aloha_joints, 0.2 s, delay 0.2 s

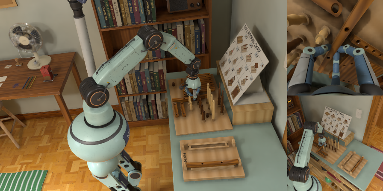R joints -29 54 85 -3 38 -61, 494 285 39, -1 0 -100, -4 100 0, 15, tips 0 -20 146, 10 9 143, -9 9 144. Torso joints 320. Base. Camera 379 -1042 1165, -11 77 -63, 99 2 -15
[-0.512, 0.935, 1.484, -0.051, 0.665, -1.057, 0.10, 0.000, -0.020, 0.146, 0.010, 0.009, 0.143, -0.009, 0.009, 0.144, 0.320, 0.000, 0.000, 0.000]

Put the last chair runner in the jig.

[-0.514, 0.854, 1.504, -0.047, 0.725, -1.060, 0.00, 0.000, -0.007, 0.141, 0.009, 0.001, 0.142, -0.007, -0.001, 0.141, 0.320, 0.000, 0.000, 0.000]
